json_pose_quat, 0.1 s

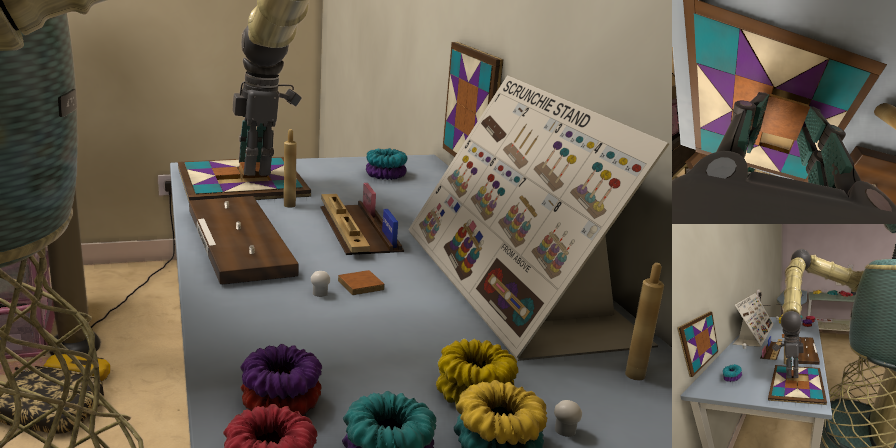R 411 396 50, -9 5 -99, 29 -95 -7, 49. Base. Camera 586 -1036 474, -1 93 -36, 100 2 3
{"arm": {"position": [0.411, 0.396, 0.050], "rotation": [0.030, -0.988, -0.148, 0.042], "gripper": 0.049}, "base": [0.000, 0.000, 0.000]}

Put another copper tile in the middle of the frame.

{"arm": {"position": [0.413, 0.396, 0.048], "rotation": [0.032, -0.988, -0.147, 0.041], "gripper": 0.046}, "base": [0.000, 0.000, 0.001]}
